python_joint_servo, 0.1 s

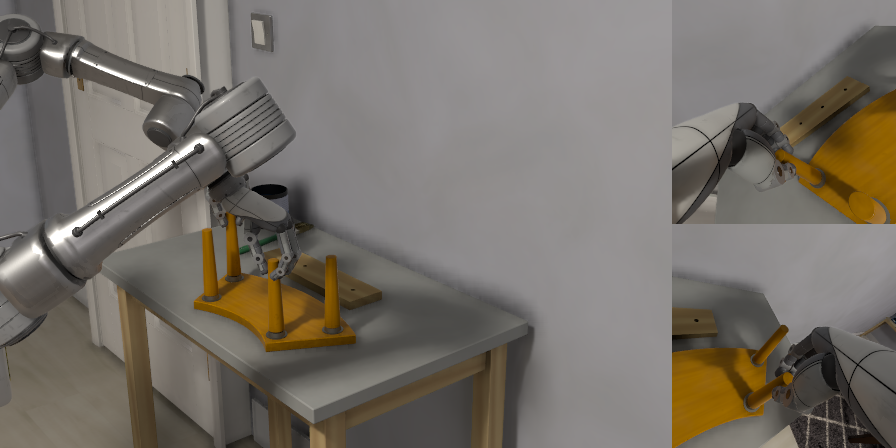R joints 118 50 -100 126 88 -92 144, 573 -114 146, 0 1 -100, 65 -76 -1, 12, tips 17 41 134, 25 69 135, 6 69 135, -11 65 132. L joints 122 59 -115 100 -92 51 -114, 643 147 146, -1 1 -100, -100 2 1, 12, tips 17 -40 133, 25 -68 135, 6 -68 135, -11 -63 132. Torso joints 505. Base. Camera -197 -1369 745, 55 76 -34, 81 -59 -2
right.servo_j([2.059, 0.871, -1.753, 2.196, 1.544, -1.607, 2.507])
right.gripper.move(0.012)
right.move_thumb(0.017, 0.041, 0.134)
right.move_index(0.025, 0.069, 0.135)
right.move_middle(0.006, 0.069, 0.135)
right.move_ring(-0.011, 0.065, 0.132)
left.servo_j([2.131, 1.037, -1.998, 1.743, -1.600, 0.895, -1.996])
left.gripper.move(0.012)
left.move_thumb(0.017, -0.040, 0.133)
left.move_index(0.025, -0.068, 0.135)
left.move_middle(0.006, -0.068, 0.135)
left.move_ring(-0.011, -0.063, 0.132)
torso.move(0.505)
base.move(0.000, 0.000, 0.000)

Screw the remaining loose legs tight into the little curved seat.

right.servo_j([2.098, 0.769, -1.779, 2.049, 1.774, -1.697, 2.756])
right.gripper.move(0.000)
right.move_thumb(0.017, 0.051, 0.130)
right.move_index(0.024, 0.063, 0.133)
right.move_middle(0.006, 0.065, 0.134)
left.servo_j([2.011, 1.142, -1.908, 1.719, -1.445, 0.743, -2.522])
left.gripper.move(0.000)
left.move_thumb(0.017, -0.050, 0.130)
left.move_index(0.024, -0.061, 0.133)
left.move_middle(0.006, -0.065, 0.134)
